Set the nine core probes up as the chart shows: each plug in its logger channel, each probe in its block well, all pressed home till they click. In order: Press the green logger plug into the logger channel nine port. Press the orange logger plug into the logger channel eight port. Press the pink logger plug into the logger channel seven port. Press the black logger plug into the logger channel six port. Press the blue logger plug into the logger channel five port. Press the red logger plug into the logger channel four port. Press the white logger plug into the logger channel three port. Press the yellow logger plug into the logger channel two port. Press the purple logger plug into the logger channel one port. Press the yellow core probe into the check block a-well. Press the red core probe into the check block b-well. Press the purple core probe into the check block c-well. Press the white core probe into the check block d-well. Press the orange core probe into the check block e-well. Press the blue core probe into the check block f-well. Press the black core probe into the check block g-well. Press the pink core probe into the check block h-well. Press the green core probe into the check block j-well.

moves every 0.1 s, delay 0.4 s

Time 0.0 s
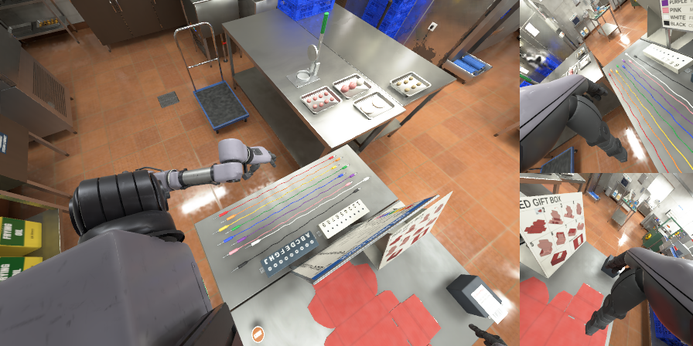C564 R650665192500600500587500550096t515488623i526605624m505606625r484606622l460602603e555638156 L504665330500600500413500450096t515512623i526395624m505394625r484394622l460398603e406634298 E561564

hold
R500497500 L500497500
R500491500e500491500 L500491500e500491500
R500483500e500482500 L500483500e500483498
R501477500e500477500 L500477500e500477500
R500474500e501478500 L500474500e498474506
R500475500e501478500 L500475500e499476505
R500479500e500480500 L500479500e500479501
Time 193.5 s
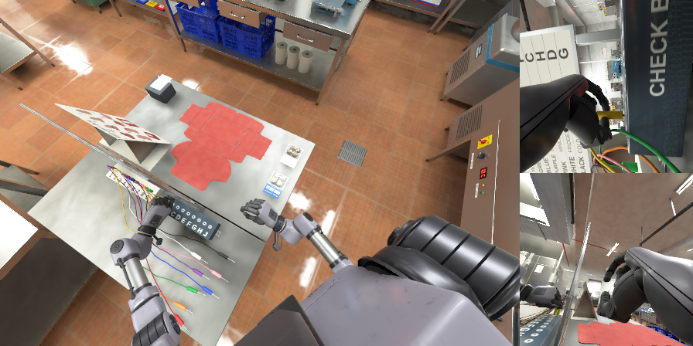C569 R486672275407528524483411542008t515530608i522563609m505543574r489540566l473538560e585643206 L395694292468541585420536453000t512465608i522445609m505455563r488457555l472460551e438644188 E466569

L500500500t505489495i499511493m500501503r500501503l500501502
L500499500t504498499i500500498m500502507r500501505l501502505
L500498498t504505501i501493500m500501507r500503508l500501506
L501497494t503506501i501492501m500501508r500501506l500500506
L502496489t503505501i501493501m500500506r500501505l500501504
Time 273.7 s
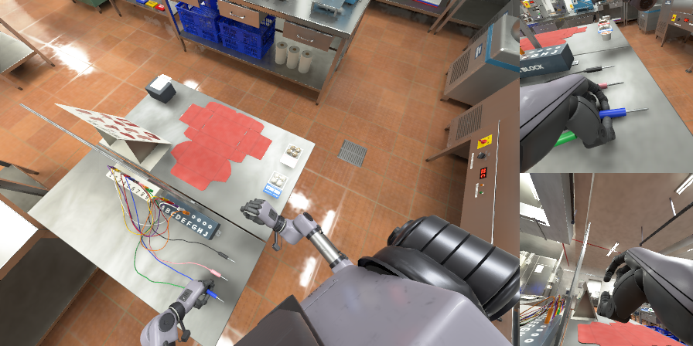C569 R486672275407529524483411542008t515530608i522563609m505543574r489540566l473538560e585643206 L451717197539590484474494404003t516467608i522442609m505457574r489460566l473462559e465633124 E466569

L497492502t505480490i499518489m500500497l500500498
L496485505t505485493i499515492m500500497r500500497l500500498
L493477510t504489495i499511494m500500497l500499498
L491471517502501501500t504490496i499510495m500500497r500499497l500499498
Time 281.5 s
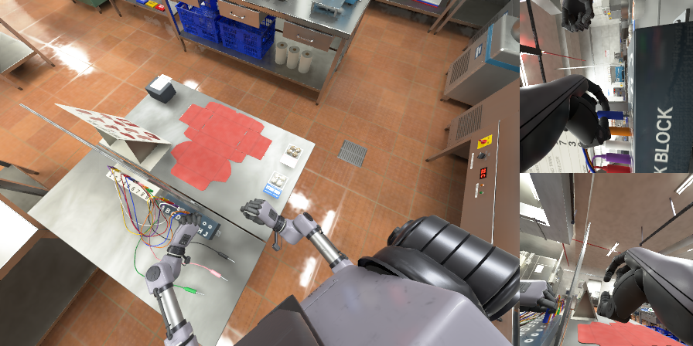C569 R486672275407528524483411542008t515530608i522563609m505543574r489540566l473538560e585643206 L428691274470541586421539453000t511464607i522444609m505454563r488457556l472459551e463650159 E466569

L501507499
L501506499
hold
hold
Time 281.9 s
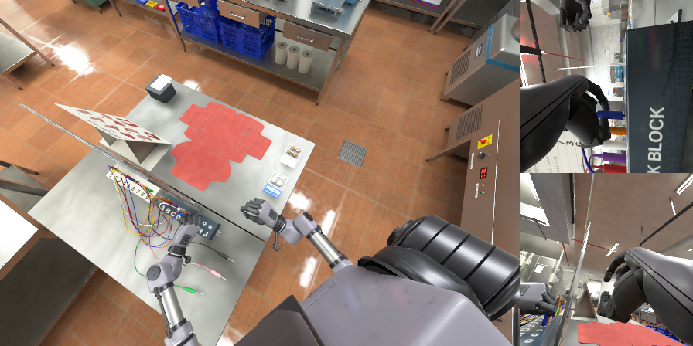C569 R486672275407528524483411542008t515530608i522563609m505543574r489540566l473538560e585643206 L428693274470541586421539453000t511464607i522444609m505454563r488457556l472459551e463650160 E466569

L500502500t503492497i499508496
L500500500t501500500i500501500
L500499499t500501500i500499500
L501498498
L501497495t500500499i500499499
L503495490t500501499
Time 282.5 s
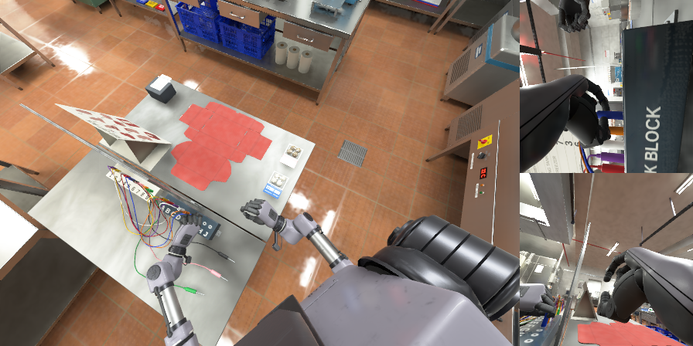C569 R486672275407528524483411542008t515530608i522563609m505543574r489540566l473538560e585643206 L428694274470541586421539453000t511464607i522444609m505454563r488457556l472459551e463650160 E466569

L505491481499500499500t501504500i501495500
L508489473497499497500t503504501m500501505r500502504l500502504
L512490468491497492500t504503501m500501506r500503506l501503505
L514492469485495487500m500500506r500503507l500501504
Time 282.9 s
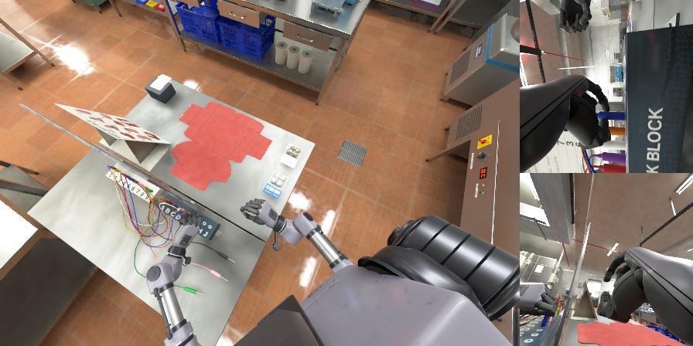C569 R486671275407529524483411542008t515530608i522563609m505543574r489540566l473538560e585642206 L428693273470541586421539453003t510466608i522443609m505454563r488457556l472459551e463650159 E466569

L513493474482494485500i500499500m500500506r500501506l500501504
L512495479482494484500t501500500m500501505r500500504l500501504
L511498483482493484500m500501504
L510501484482493484500r500500501
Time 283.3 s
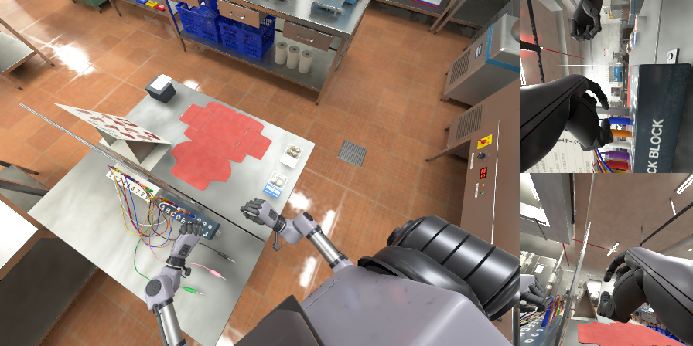C569 R486672275407528524483411542008t515530608i522563609m505543574r489540566l473538560e585643206 L431689263471548582424540449008t513469608i522438609m505456567r488459559l473461554e465646147 E466569

L510502485482493484500
L510503487482493484500
L510504488481494484500
L509506489482494484500
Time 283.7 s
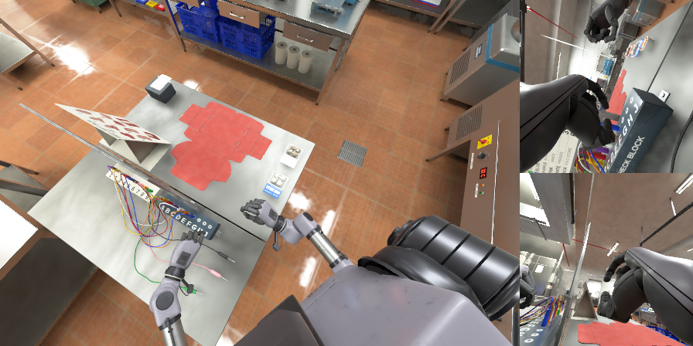C569 R486672275407528524483411542008t515530608i522563609m505543574r489540566l473538560e585643206 L437688252478574564439541432009t515470608i522437609m505456573r489460565l473462559e474644140 E466569

L509507489482494484500
L509508490482494484500
L509510491482494485500
L508512492481494485500
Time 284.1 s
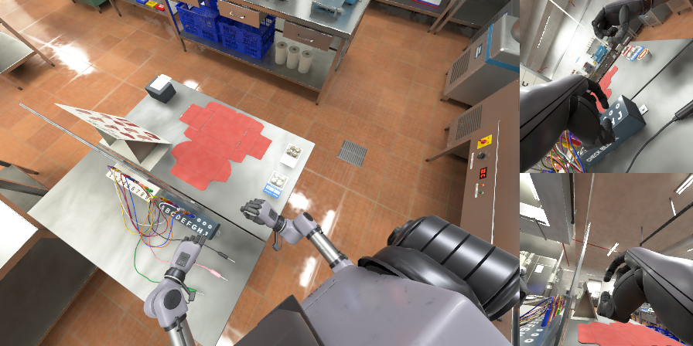C569 R486672275407529524483411542008t515530608i522563609m505543574r489540566l473538560e585643206 L442690245494592540455533417008t515470608i522437609m505456574r489460566l473463559e479645142 E466569

L508515492481494484500
L508517493482494484500
L506518494485495487500
L504518495489496490500
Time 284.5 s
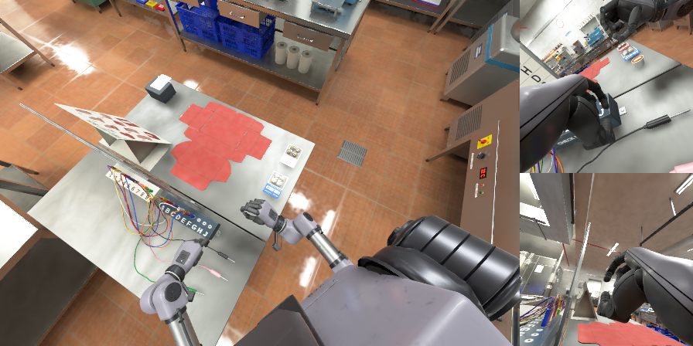C569 R486672275407529524483411542008t515530608i522563609m505543574r489540566l473538560e585642206 L447694239514598514470518406008t515470608i522437609m505456574r489460566l473463559e479647147 E466569

L503517497493498494500
L502514499
L501510500
L500506499500500500500
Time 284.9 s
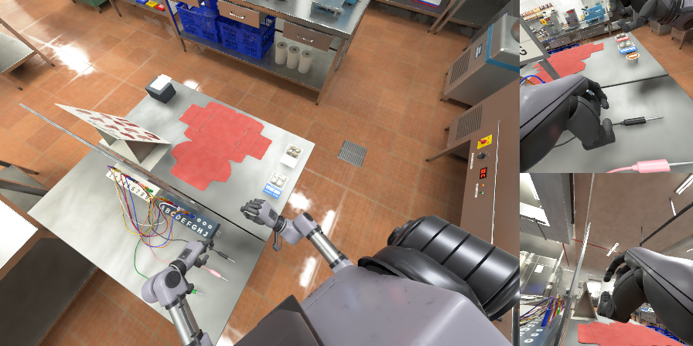C569 R486672275407529524483411542008t515530608i522563609m505543574r489540566l473538560e585642205 L451701235535593492480499402008t515470608i522437609m505456574r489460566l473463559e477649154 E466569

hold
L500501500
hold
hold
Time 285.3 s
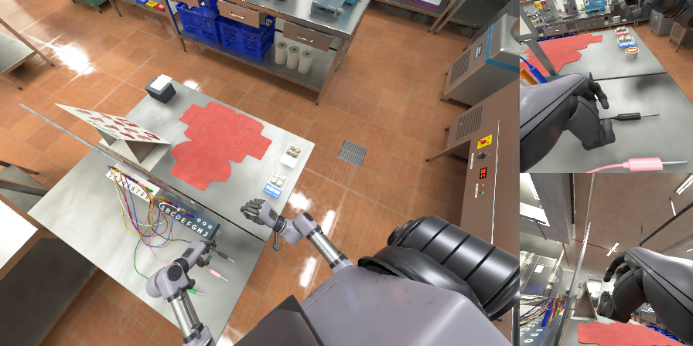C569 R486672275407529524483411542008t515530608i522563609m505543574r489540566l473538560e585642205 L452707234541590487482494402008t515470608i522437609m505456574r489460566l473463559e477650157 E466569

hold
L508503499500501500500
L517506498500503500500
L521507497500503500500
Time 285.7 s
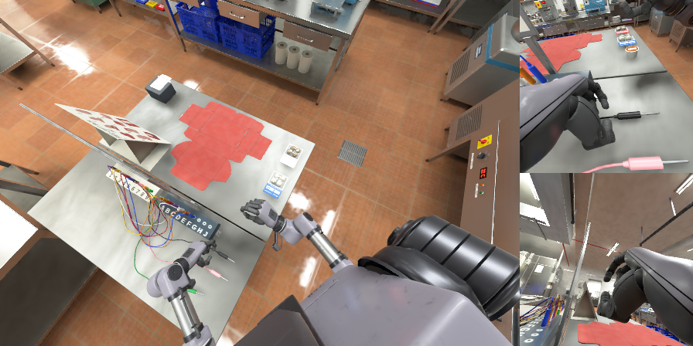C569 R486672275407529524483411542008t515530608i522563609m505543574r489540566l473538560e585643206 L452708234541590487482494402008t515470608i522437609m505456574r489460566l473463559e477650157 E466569

L519508497500503500500
L511510498
L504513499
L501512500
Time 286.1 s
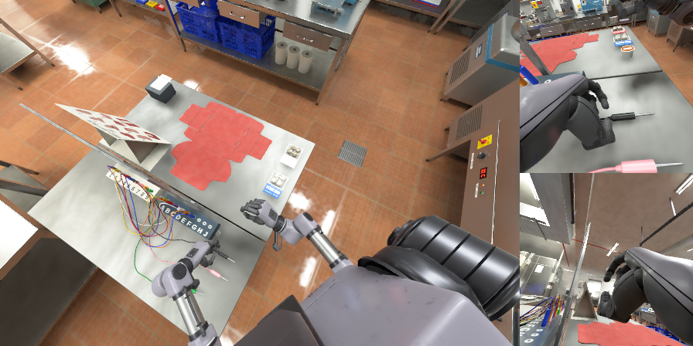C569 R486672275407529524483411542008t515530608i522563609m505543574r489540566l473538560e585643206 L457710234540590486479494402008t515470608i522437609m505456574r489460566l473463559e480650158 E466569

L500509500
L500506500
L499504500
hold
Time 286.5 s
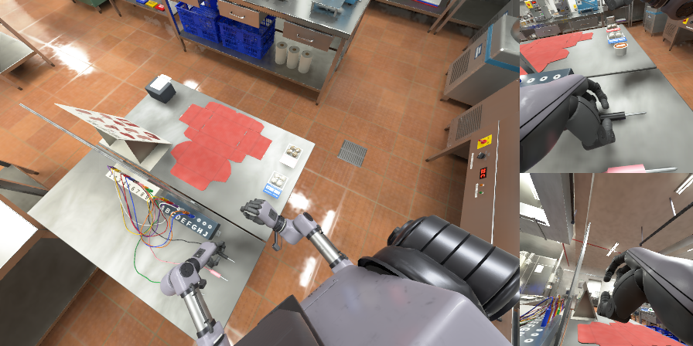C569 R486672275407529524483411542008t515530608i522563609m505543574r489540566l473538560e585643206 L461714233540590485477494403008t515470608i522437609m505456574r489460566l473463559e485650159 E466569

L500501500
hold
Lt500501501
Lt500499501i500501501
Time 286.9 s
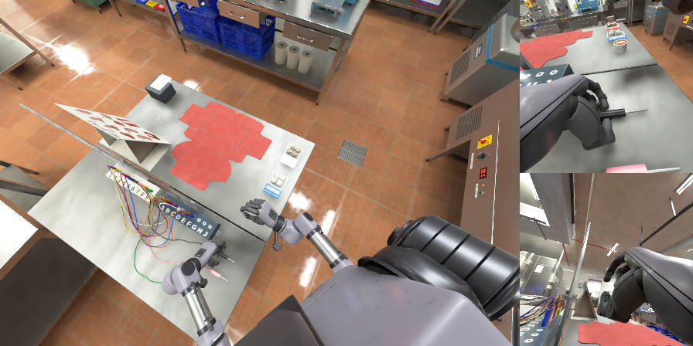C569 R486672275407529524483411542008t515530608i522563609m505543574r489540566l473538560e585642206 L461717233540590485477494403008t515470608i522437609m505456574r489460566l473463559e485650160 E466569

Lt500496501i499504501
Li499505500
Lt500496500i500506499
Lt499500500
Lt501494497i500508496m500500499r500500499l500500499
Lt502485492i499515490m500500497r500500497l500500498
Lt504478487i499520485l500500497
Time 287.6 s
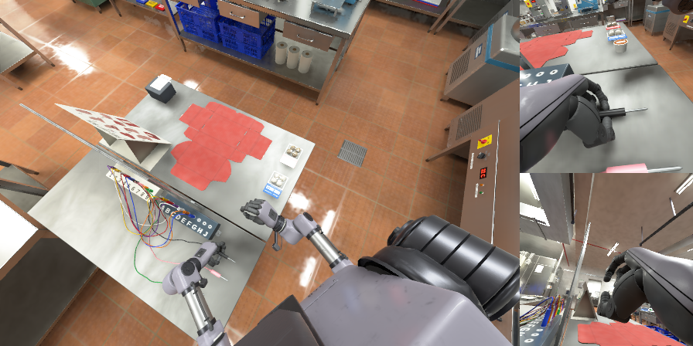C569 R486672275407529524483411542008t515530608i522563609m505543574r489540566l473538560e585643206 L461717233540590485477494403004t516467608i522441610m505456574r489460566l473463559e485650160 E466569

Lt503483491i499515489m500500497r500500497
L499498500t503486494i499512493m500500497r500500497l500500498
L498494500t503490496i499509496m500500497l500500498
L495488500m500500497r500500497l500500498
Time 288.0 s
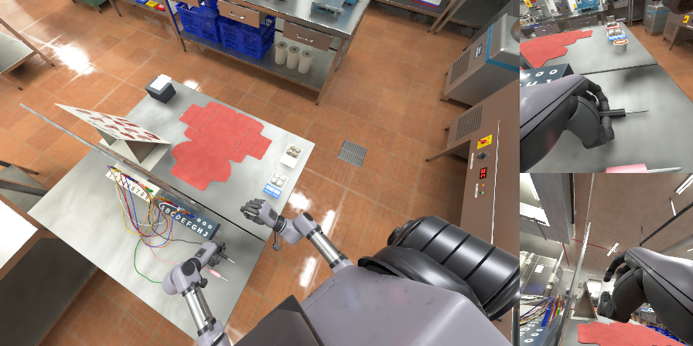C569 R486672275407529524483411542008t515530608i522563609m505543574r489540566l473538560e585642206 L461717233540590485477494403001t515466607i522444608m505456572r489460564l473463558e485650160 E466569

L493482500m500500497r500499497l500500498
L489473502501501501500
L485466505504502503500m500500497r500499498l500499498
L482460510509503508500
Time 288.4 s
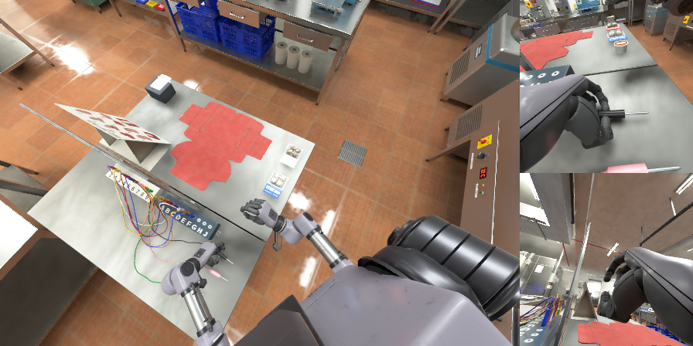C569 R486672275407529524483411542008t515530608i522563609m505543574r489540566l473538560e585643206 L460715233540590485477494403000t514465607i522444609m505456568r489460560l473463555e485650160 E466569

L481459513514505513500t504487494i499512493m500499498r500499498
L483464516517507516500t504485492i499514491m500499498l500499499
L485471516518507516500t505483491i499516490r500499499
L487475517518507516500t505481489i499518488r500499500l500499499
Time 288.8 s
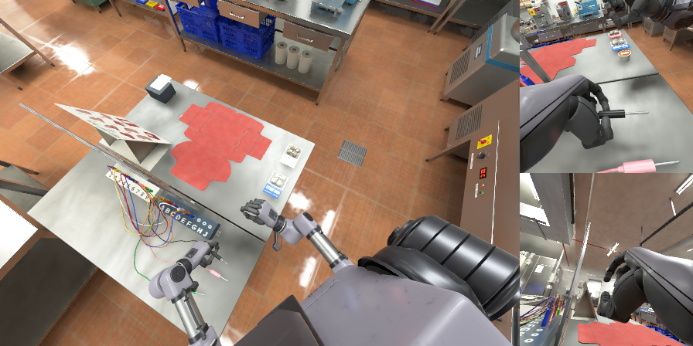C569 R486672275407528524483411542008t515530608i522563609m505543574r489540566l473538560e585643206 L455703235536592488475497403001t514465608i522444609m505456565r488459557l473462553e481650157 E466569

L488479516518507516500t505483491i499515490r500499500l500499499
L489482518518507517500
L491485517518506516500
L492487517518506516500i499515491
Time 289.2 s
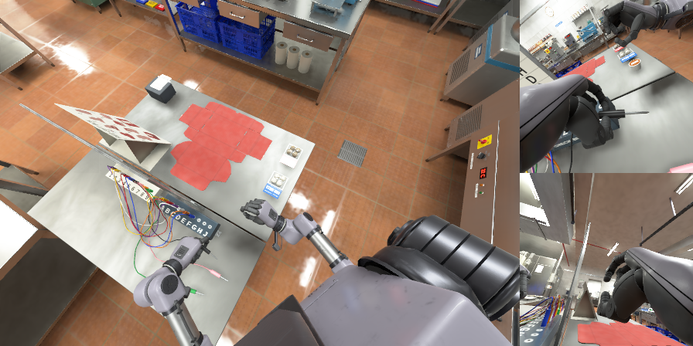C569 R486672275407528524483411542008t515530608i522563609m505543574r489540566l473538560e585643206 L447688242514599510465514407001t514465607i522444609m505455563r488458556l472461552e479649154 E466569

L492489516518507517500i499515490
L492491517518507516500t505480489i499517488
L493493517518506516500t506478487i499519486
L493495517518506517500i499520486
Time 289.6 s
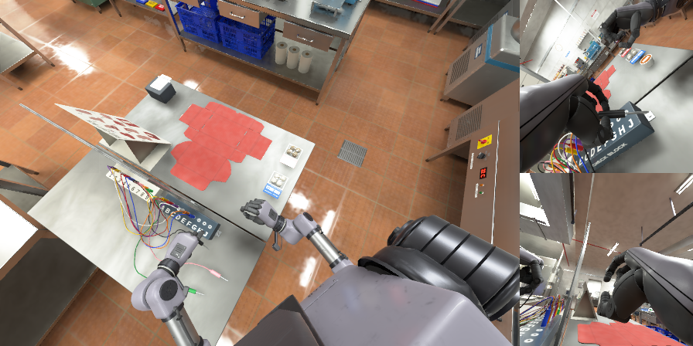C569 R486672275407529524483411542008t515530608i522563609m505543574r489540566l473538560e585643206 L441680251492593535451527417001t514465608i522444609m505455562r488457556l472460551e480648152 E466569

L494498517518507517500
L494500517518507517500t506480488i499518487
L494502517518507516500t506478486i498520486
L496505514515506513500
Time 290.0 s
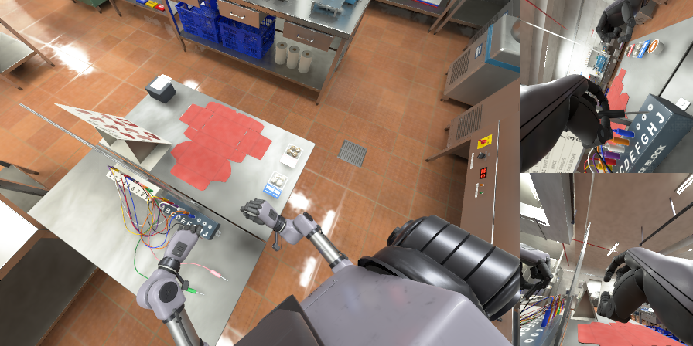C569 R486672275407529524483411542008t515530608i522563609m505543574r489540566l473538560e585643206 L437676259475577559436533431000t514465607i522444609m505455562r488457556l472460551e480648150 E466569

L498507511511505510500t506480488i499518488
L499509509507503506500
L499510508503501503500t506485492i499514492m500499499r500499499l500499499
L499508504t505490495i499509495
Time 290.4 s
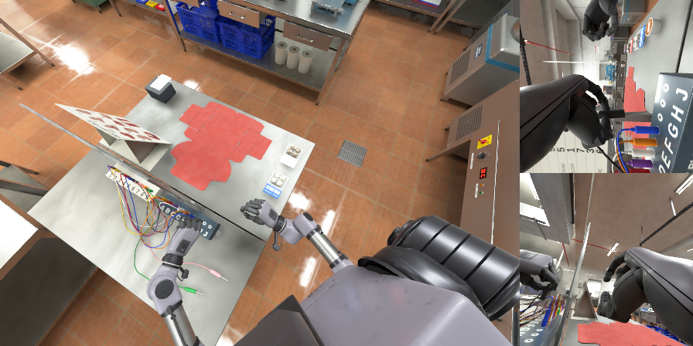C569 R486672275407529524483411542008t515530608i522563609m505543574r489540566l473538560e585642206 L434675267467552579422531446000t514465607i522444609m505455562r488457556l472460551e476648150 E466569

L500505501
hold
L500501500m500501501r500501500l500500501
hold
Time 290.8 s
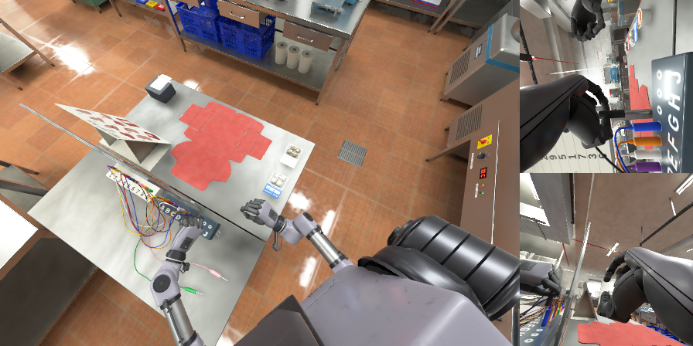C569 R486672275407529524483411542008t515530608i522563609m505543574r489540566l473538560e585642206 L434679271465542584418529451001t514465608i522444609m505455562r488456555l472459550e473649153 E466569

hold
L500502501499500502500
L500504502498500503500
L501505502
L500504501
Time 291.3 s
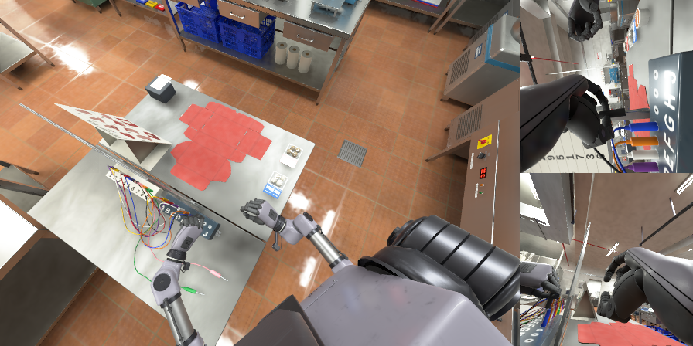C569 R486672275407529524483411542008t515530608i522563609m505543574r489540566l473538560e585643206 L434680271465542584418529451002t516465608i522443610m505455562r488457555l472459550e473649153 E466569

hold
hold
hold
L500501500
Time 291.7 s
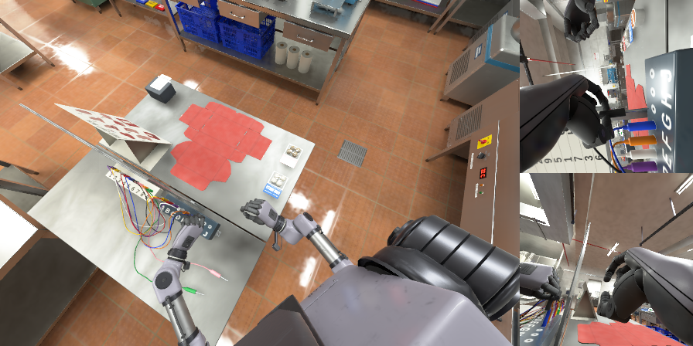C569 R486672275407529524483411542008t515530608i522563609m505543574r489540566l473538560e585643206 L434681271464542583417526451001t516465608i522443610m505455562r488457555l472459551e474649155 E466569

L500502500
L499503500
hold
L500502500
L500502500
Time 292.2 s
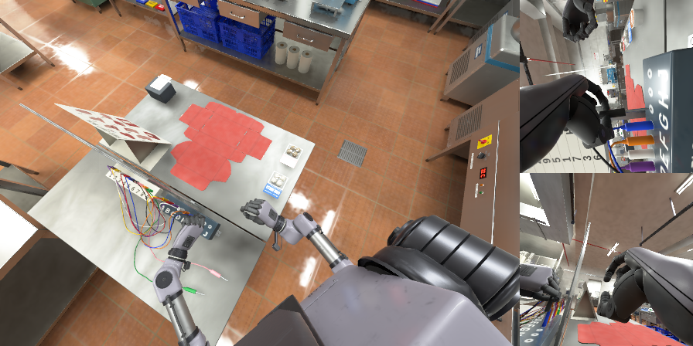C569 R486672275407529524483411542008t515530608i522563609m505543574r489540566l473538560e585643206 L434682271464543583417526451001t516465608i522443610m505455562r488457555l472459551e474650155 E466569

L500502500
L500502500
L500503500
L501503499
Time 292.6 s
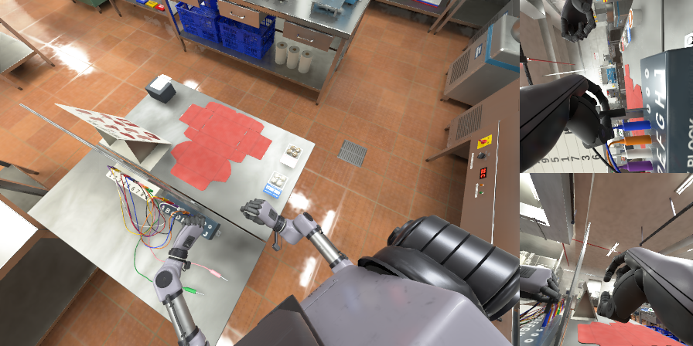C569 R486672275407529524483411542008t515530608i522563609m505543574r489540566l473538560e585643206 L433683271464542583417526451001t516465608i522443610m505455562r488457555l472459551e474650155 E466569

L501503498
L501503498
L501504498
L501504499
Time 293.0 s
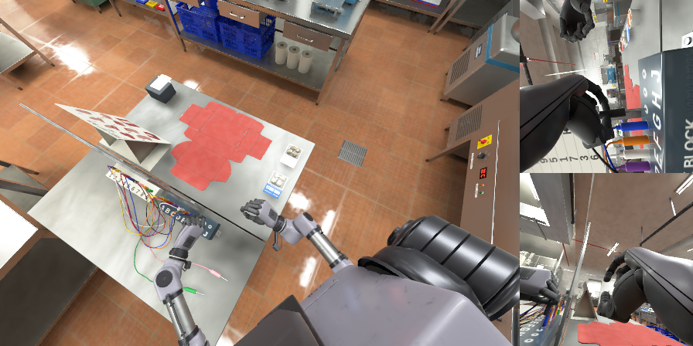C569 R486672275407529524483411542008t515530608i522563609m505543574r489540566l473538560e585643206 L433684271464542583417526451001t516465608i522443610m505455562r488457555l472459551e474650155 E466569

L500503500
hold
hold
hold
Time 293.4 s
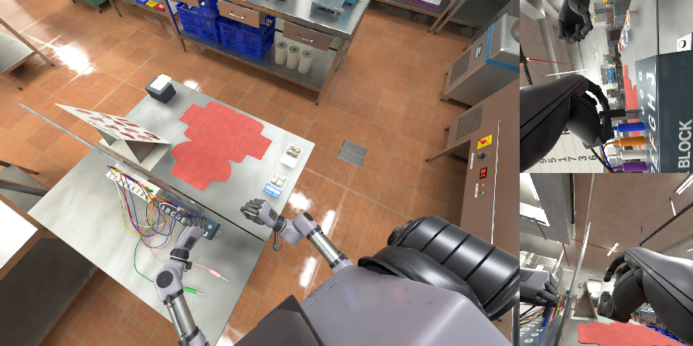C569 R486672275407529524483411542008t515530608i522563609m505543574r489540566l473538560e585643206 L434686271464542583417526451001t516465608i522443610m505455562r488457555l472459551e474649155 E466569

L500502500t502490495i499509495r500500501
L500504500t502491496i499508496
L501505499t502492496
L501505499t503491496i499508495
L501506499t503490495i499510494
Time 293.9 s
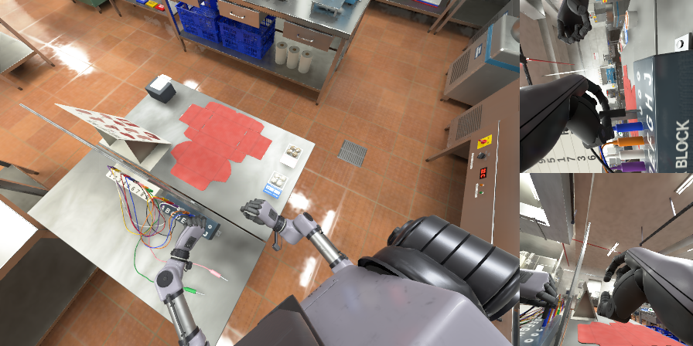C569 R486672275407529524483411542008t515530608i522563609m505543574r489540566l473538560e585643206 L434686271464542583417526451001t516465608i522443610m505455562r488457555l472459551e474650155 E466569

L500505499t503488494i499511493
L500505499t503493497i500507497
L501506499t503492496i499507496
L501507499t503491496i499509495
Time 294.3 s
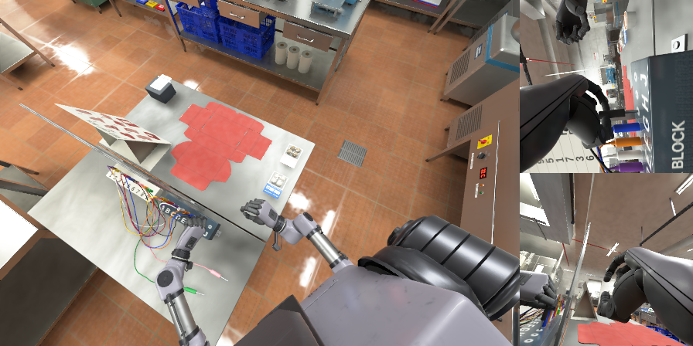C569 R486672275407528524483411542008t515530608i522563609m505543574r489540566l473538560e585643206 L434687271464542583417526451001t515465608i522443610m505455562r488457556l472459551e474650155 E466569

L501507499t504489495i499511494
L501507499t505488494i499512493
L501508499t505486493i499513492
L501508499t506485492i499514491
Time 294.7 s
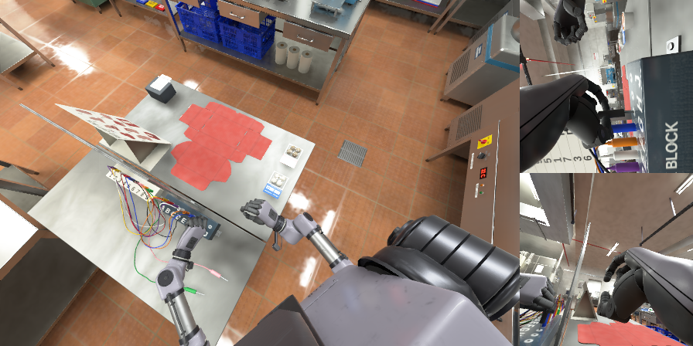C569 R486672275407528524483411542008t515530608i522563609m505543574r489540566l473538560e585643206 L434689270464542583417526451001t515465607i522443610m505455562r488457556l472459551e474650155 E466569

L501507499
L501507499
L501507499
L501507499
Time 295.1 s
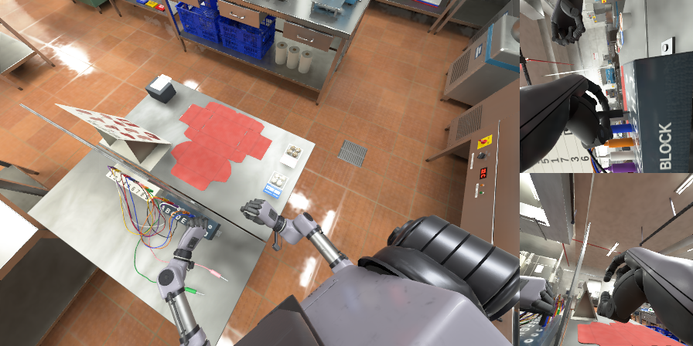C569 R486672275407528524483411542008t515530608i522563609m505543574r489540566l473538560e585643206 L434691270464542583417526451001t514465607i522444609m505455562r488457556l472459551e473650156 E466569

L501506499
L501505499
hold
hold
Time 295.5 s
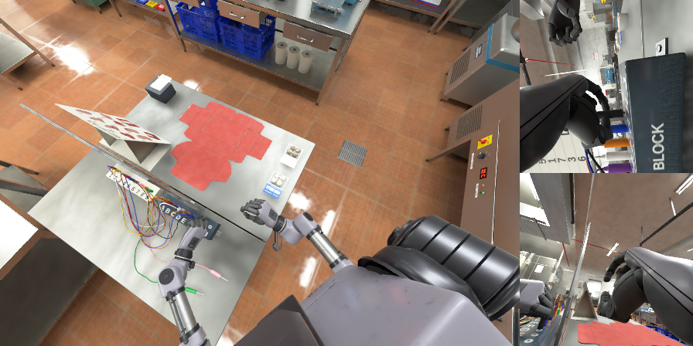C569 R486672275407528524483411542008t515530608i522563609m505543574r489540566l473538560e585643206 L434693270464542583417526451001t514465607i522444609m505455562r488457556l472459551e473650156 E466569

L500502499t503492496i499508496
L500500500t500500501i500501500
L500499499t500501500i500499500
L501498498500500501500t500501500
L501496495t500501499i500499499
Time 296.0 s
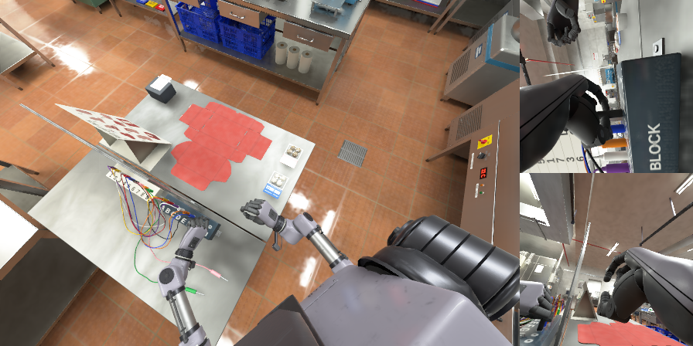C569 R486672275407528524483411542008t515530608i522563609m505543574r489540566l473538560e585643206 L434694271464542583417526451001t514465607i522443609m505455562r488457556l472459551e473650157 E466569

L502495490500500500500
L504492480499500499500t500503500i500496500
L506489471498499497500i500496500m500501502r500501502l500501502
L507489465492497492500t501502501i500496501m500501506r500501505l500501504
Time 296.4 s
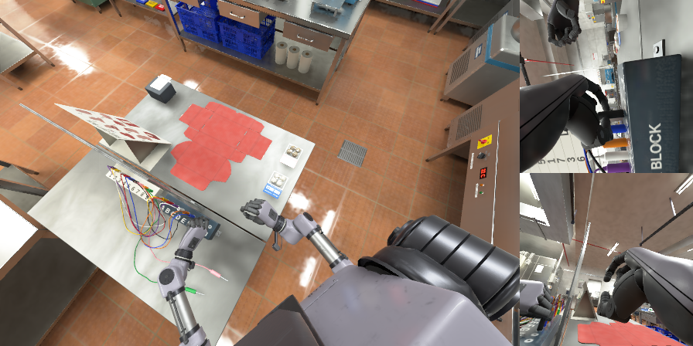C569 R486671275407529524483411542008t515530608i522563609m505543574r489540566l473538560e585643206 L434693270464542583417525451003t514467608i522442609m505455562r488457556l472459551e473650156 E466569

L507491463486494487500m500500507r500501505l500501504
L507493468483492484500t501501501m500500506r500501505l500501504
L506496473483492483500t501501500m500500506r500501505l500501504
L505499475482493483500r500501504l500501503
